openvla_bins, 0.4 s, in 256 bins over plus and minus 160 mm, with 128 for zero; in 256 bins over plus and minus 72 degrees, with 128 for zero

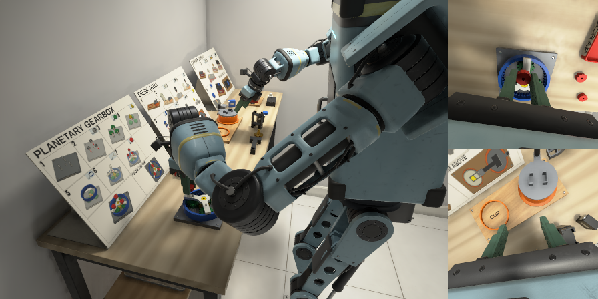R 77 -190 1257, -41 62 67, 58 -39 71, 60. L -101 109 810, 1 87 49, 39 -45 80, 24. Base. Camera 576, 0 -87 -49

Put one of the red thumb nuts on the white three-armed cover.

128 128 128 128 128 128 138 131 132 131 128 130 130 27 128 128 128
